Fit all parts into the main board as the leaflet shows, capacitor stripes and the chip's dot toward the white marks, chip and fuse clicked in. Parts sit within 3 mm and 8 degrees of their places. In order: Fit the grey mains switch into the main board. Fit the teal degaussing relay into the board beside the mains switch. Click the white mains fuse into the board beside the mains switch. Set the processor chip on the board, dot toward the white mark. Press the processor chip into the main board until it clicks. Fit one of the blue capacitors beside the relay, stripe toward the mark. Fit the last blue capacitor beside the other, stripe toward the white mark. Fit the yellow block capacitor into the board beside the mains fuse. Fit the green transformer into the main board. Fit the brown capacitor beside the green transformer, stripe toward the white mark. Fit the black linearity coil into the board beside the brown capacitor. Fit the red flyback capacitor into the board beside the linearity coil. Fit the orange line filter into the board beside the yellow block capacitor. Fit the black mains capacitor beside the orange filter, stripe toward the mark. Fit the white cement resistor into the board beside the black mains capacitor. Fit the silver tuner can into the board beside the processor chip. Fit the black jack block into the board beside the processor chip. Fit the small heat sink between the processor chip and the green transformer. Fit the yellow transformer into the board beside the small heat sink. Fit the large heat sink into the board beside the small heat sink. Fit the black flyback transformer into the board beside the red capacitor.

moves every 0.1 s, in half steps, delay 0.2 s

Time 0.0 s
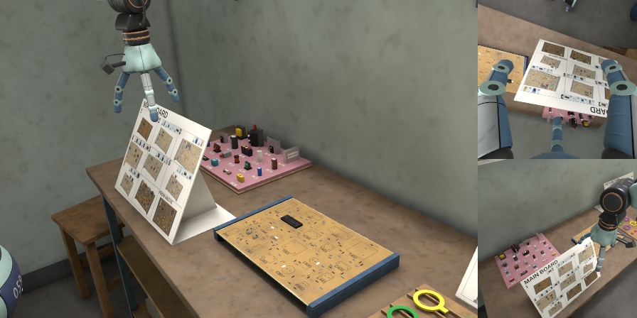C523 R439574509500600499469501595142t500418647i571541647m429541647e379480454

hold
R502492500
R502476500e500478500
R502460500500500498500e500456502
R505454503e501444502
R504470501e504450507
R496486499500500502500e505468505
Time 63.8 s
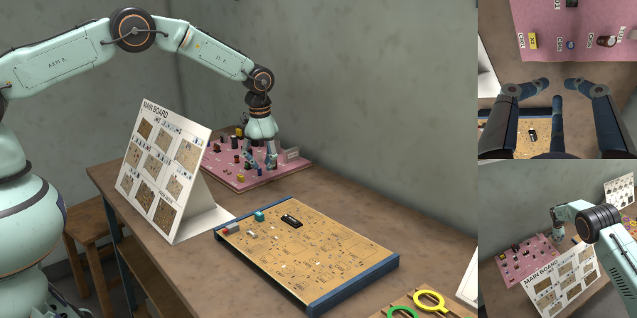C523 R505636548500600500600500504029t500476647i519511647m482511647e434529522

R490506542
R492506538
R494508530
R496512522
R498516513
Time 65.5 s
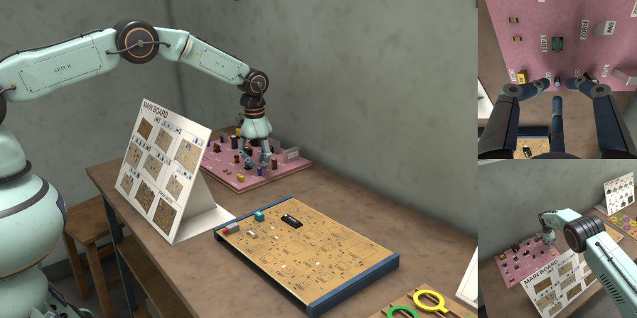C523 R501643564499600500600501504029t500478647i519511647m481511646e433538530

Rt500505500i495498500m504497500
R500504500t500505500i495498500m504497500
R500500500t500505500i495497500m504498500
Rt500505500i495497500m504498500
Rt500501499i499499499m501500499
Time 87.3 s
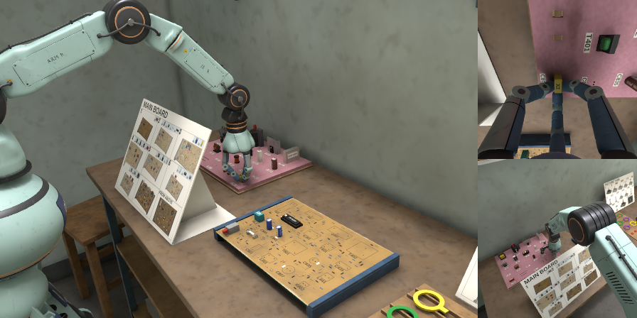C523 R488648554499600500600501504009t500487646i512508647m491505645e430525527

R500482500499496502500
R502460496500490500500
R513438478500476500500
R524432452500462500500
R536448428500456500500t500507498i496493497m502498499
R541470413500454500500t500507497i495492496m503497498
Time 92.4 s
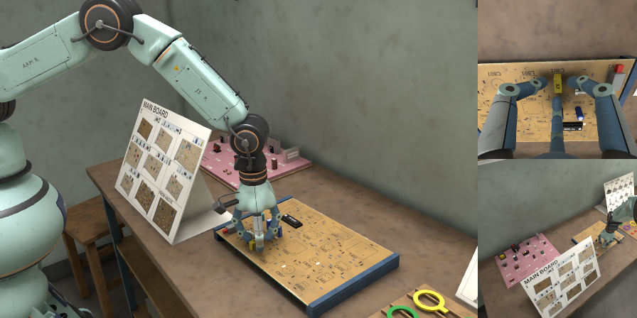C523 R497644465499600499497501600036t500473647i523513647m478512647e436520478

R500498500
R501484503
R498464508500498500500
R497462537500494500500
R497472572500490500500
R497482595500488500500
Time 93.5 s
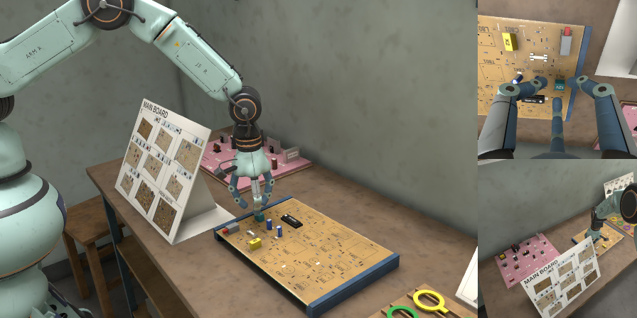C523 R496636493500600499483501599037t500473647i523513647m477513647e433513492

R497500604502486501500
R496500606501486498500
R496500606501484498500
R496500606502486501500
R497500604502486501500
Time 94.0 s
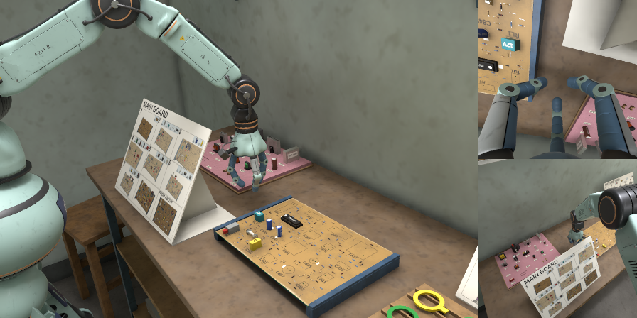C523 R495636522500600499470501595037t500473647i523513647m477513647e432514507

R497500604503486499500
R496500606501486498500
R496502606500486500500
R496504606502486501500
R497506604502486501500
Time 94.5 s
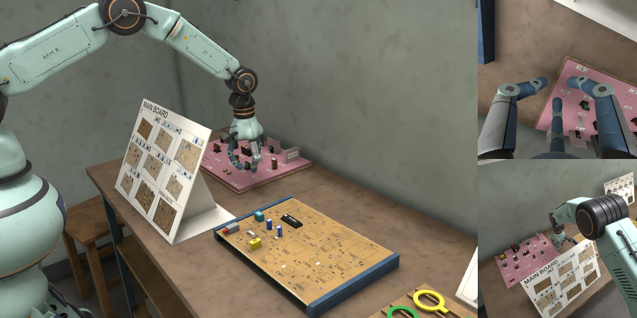C523 R494636550500600499457501591037t500473647i523513647m477513647e430519522

R497510595501486498500
R496514579501488498500
R498520548
R500526518502498501500
R501520503
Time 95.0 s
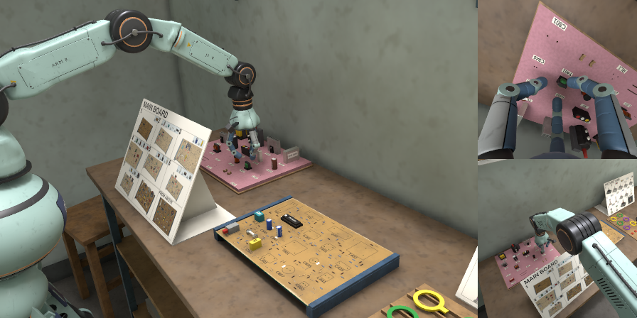C523 R493638575500600499447501585037t500473647i523513647m477513647e428532535

hold
R500500500501500498500
hold
hold
hold
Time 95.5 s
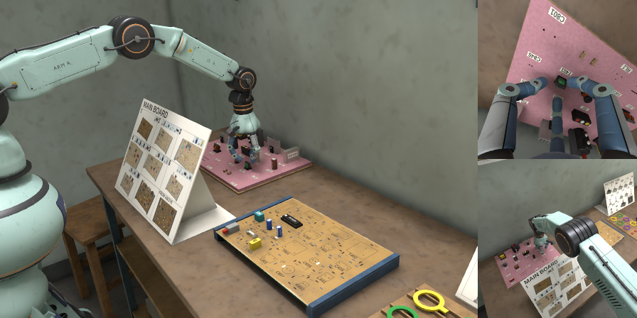C523 R493642576500600500447500585037t500473647i523513647m477513647e429536537

R502514501t500510500i491495500m508495500
R502528501498500499500t500513500i489494500m510494500
R502532501t500509500i492496500m508496500
R500524500t500505498i494497498m506497498
R501514498t500506497i492496496m508496496
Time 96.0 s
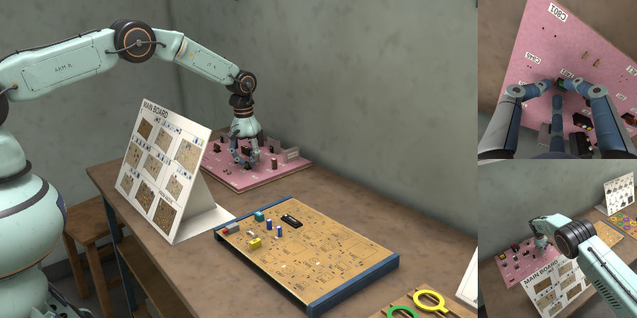C523 R493646576500600499447501585020t500483647i515509647m484509647e429538537

Rt500506497i491495495m509496495
Rt500505498i490495496m509496496
Rm509496496
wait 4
Ri490497495
hold
hold
R501488498m510497496
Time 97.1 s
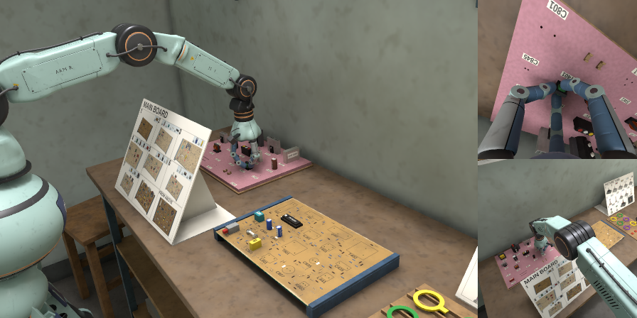C523 R493648576500600499447501585012t500489644i514506646m485506646e429541537

R501474498
R500464500i491497496
R500466500
R500480500
hold
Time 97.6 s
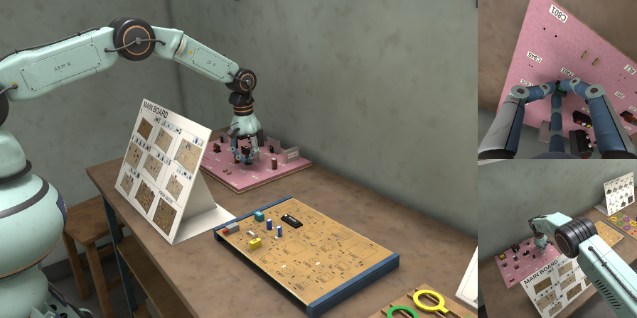C523 R494642576501600499447501585012t500489644i514506646m485506646e429537537

Rm510498496
hold
hold
Ri490498496 B500496500
B500489500
B501482500
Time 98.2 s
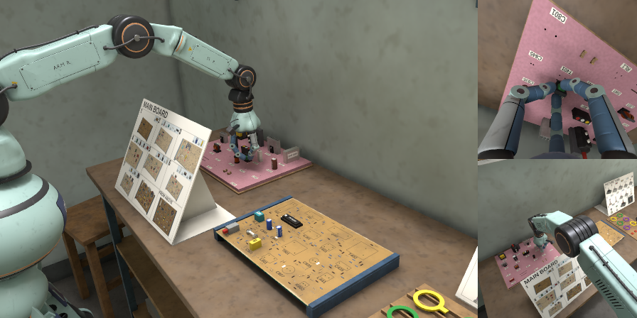C523 R494641576500600499447501585012t500489644i514506646m485506646e428535537

B501476500
B501471500
B501469500
B502468500
B502468500
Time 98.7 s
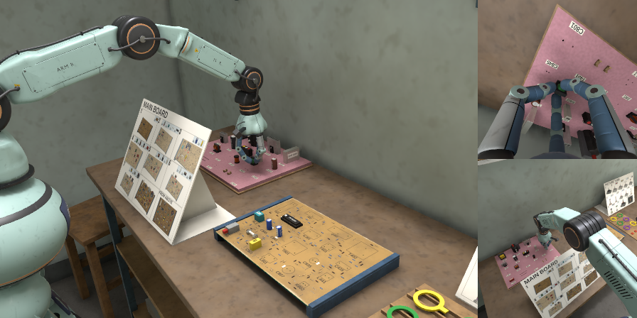C523 R499641567500600499447501585012t500489644i514506646m485506646e434535528

B501471500
B501475500
B501481500
B500488500
hold
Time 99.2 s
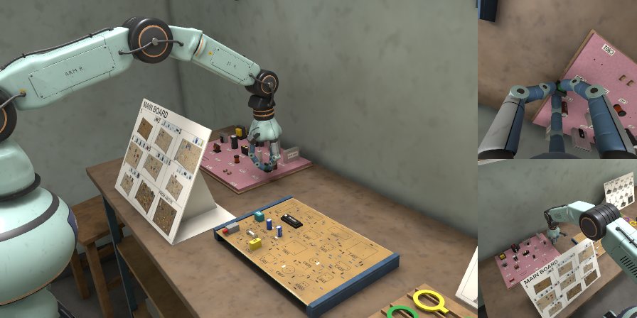C523 R509641553500600499447501585012t500489644i514506646m485506646e443535514

hold
hold
hold
hold
hold
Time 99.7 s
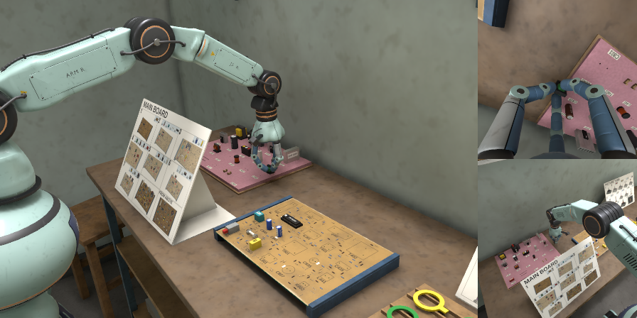C523 R510641551500600499447501585012t500489644i514506646m485506646e445535512

hold
hold
R504488484
R509476464
R517474435
R525482410
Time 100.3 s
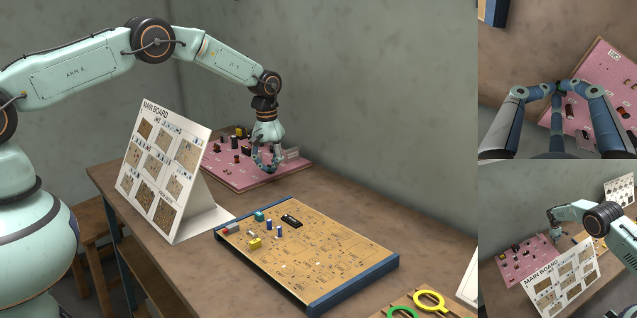C523 R510640550500600499447501585012t500489644i514506646m485506646e445534511

R530488396
R531492394500498500500
R529494394
R529498394
R531500394
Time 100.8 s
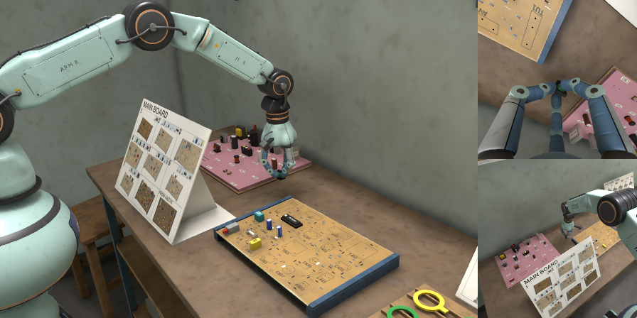C523 R517635527501600500446500584012t500489644i514506646m485506646e448525499

R531500393
R529500394499498502500
R529500394
R531500394
R529502394
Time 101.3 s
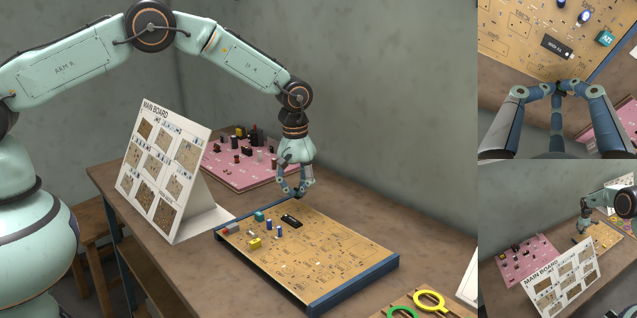C523 R525635497500600500445500584012t500489644i514506646m485506646e453525483

R529504394i489498496
R529506398
R527510406
R521514423500498500500
R513522453
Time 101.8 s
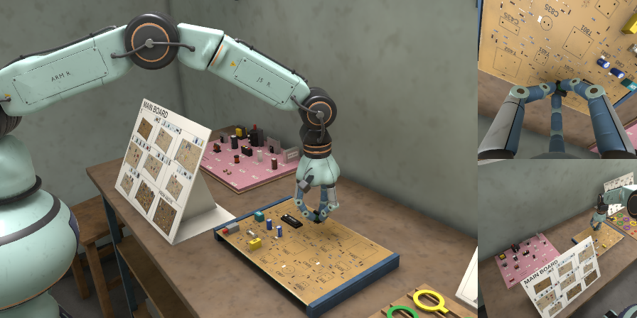C523 R533635468499600500445500584012t500489644i514506646m485506646e457531468

R506526483m511498496
R503518499
R499506502
Rt500501499
R500500500
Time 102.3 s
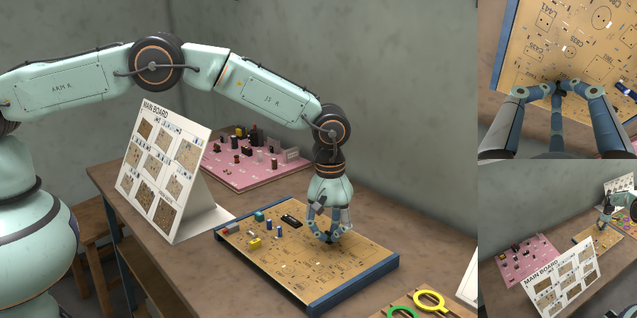C523 R536640458499600500444499583012t500489644i514506646m485506646e459538462

hold
hold
Rm510499496
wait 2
R499504502500502500500
R498510504i489498495
